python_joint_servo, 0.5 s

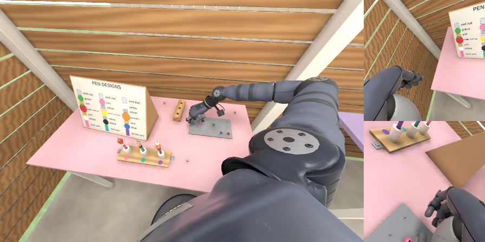R joints 59 81 -86 103 114 -40 -60, 430 -353 54, 0 0 -100, 47 88 0, 14, tips 17 27 106, 18 67 108, 6 44 74, -10 40 66, -22 39 60. L joints 102 76 -60 116 87 -98 38, 444 354 442, 0 0 -100, -100 0 0, 96, tips 15 12 123, 21 -106 124, 4 -106 125, -13 -107 122, -28 -104 102. Torso joints 720. Base. Head -34 52. Camera 112 -42 625, 51 -35 -79, -56 -83 0
right.servo_j([1.023, 1.414, -1.502, 1.791, 1.988, -0.694, -1.054])
right.gripper.move(0.014)
right.move_thumb(0.017, 0.027, 0.106)
right.move_index(0.018, 0.067, 0.108)
right.move_middle(0.006, 0.044, 0.074)
right.move_ring(-0.010, 0.040, 0.066)
right.move_little(-0.022, 0.039, 0.060)
left.servo_j([1.784, 1.330, -1.046, 2.018, 1.526, -1.707, 0.661])
left.gripper.move(0.096)
left.move_thumb(0.015, 0.012, 0.123)
left.move_index(0.021, -0.106, 0.124)
left.move_middle(0.004, -0.106, 0.125)
left.move_ring(-0.013, -0.107, 0.122)
left.move_little(-0.028, -0.104, 0.102)
torso.move(0.720)
base.move(0.000, 0.000, 0.000)
head.move(-0.595, 0.904)

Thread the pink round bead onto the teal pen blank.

right.servo_j([0.984, 1.436, -1.501, 1.749, 2.056, -0.676, -1.140])
right.move_thumb(0.018, 0.026, 0.106)
right.move_index(0.018, 0.067, 0.107)
right.move_little(-0.021, 0.039, 0.060)
